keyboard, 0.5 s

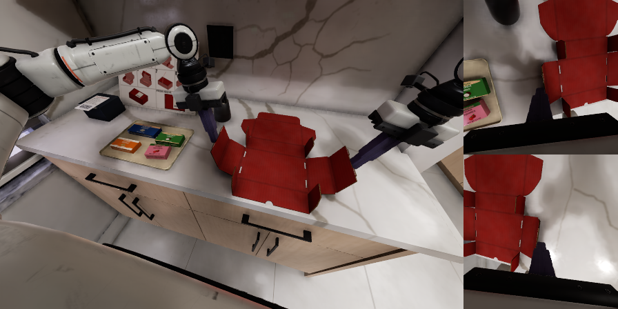R 342 334 271, -21 98 6, 94 21 -25, 0. L -56 334 377, 20 98 -5, 95 -20 -25, 0. Base. Head 16 48. Camera 1347, 0 74 67, 100 0 0

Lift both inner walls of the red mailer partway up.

R> a21 r19 w6 i1 j2 L> d21 r19 s5 k1 l2
